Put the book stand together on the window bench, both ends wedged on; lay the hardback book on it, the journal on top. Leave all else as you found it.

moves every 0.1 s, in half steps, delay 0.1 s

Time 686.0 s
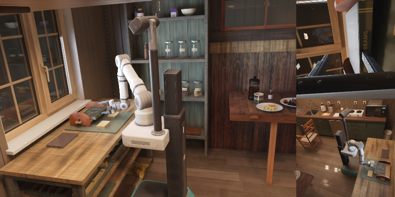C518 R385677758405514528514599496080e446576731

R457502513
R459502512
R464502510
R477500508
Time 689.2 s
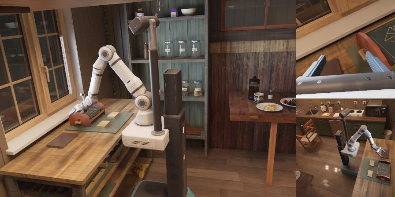C518 R344666706429555543558513580098e429551672

R442524424505478470500
R444532423501476472500
R443538421498476474500
R446544422493474474500
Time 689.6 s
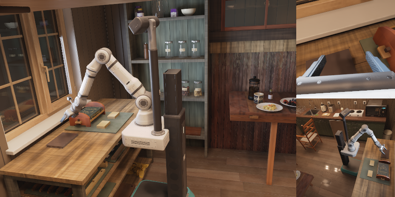C518 R332672689436569534546499589098e424555665

R449546428491472478500
R462544445489476483500
R477538465492484489500
R489522483495492494500
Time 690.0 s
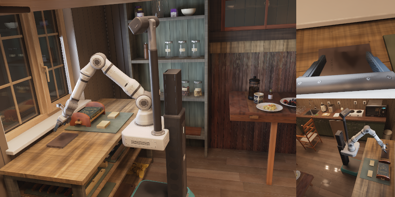C518 R322683674443580518529499596098e414563661

hold
hold
hold
hold
hold
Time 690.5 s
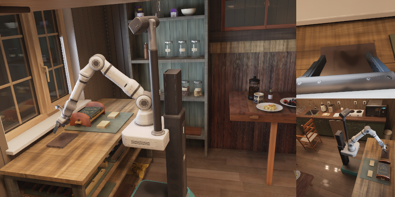C518 R321684674443581516528500596098e413564661

R501500502
R501502502
hold
hold
hold
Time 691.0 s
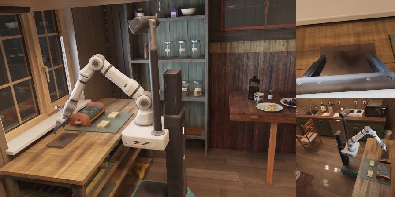C518 R321684674443581516528500596098e413564662

R480520508
R455540517
R441554522
R441552522
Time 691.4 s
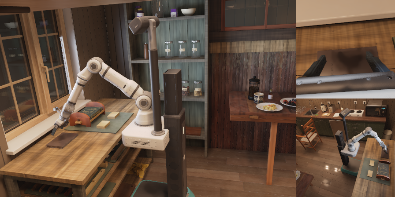C518 R314692677444581516528500596098e406572663

R452544516
R463538511
R471534509
R475532509
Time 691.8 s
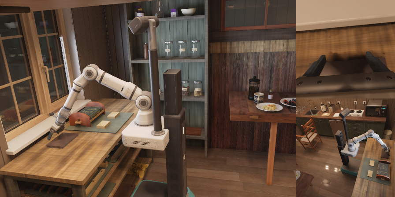C518 R305701680443581516528500596098e399582665

R487526505
R502516499
R519506497500506500500
R535500498500514500500
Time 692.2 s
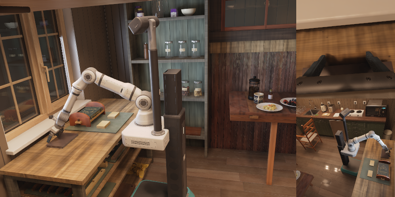C518 R305705680444581517529500596098e397585665

R551500498500522500500
R562500497499528498500
R572500491499534498500
R584502483499536498500
